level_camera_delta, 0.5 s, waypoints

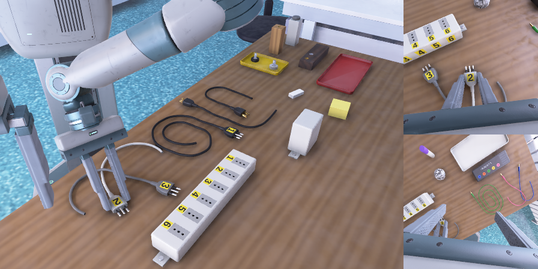R -260 339 283, 0 100 0, -97 0 -26, 128. L -175 567 495, 29 87 -39, -80 0 -60, 33. Camera 584, 1 62 78, 100 -1 0

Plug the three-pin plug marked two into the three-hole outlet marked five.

R501500500 L500488500501500499490
